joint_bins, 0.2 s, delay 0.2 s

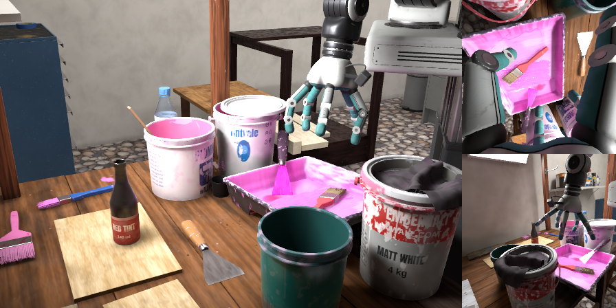R joints -64 18 140 9 9 71, 226 354 230, 7 21 -98, 96 -27 2, 119, tips 0 -68 147, 112 -37 129, 40 55 147, -40 54 147, -112 -36 129. Torso joints 807. Camera 125 1273 544, 29 -88 -38, -95 -31 0

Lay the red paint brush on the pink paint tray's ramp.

done
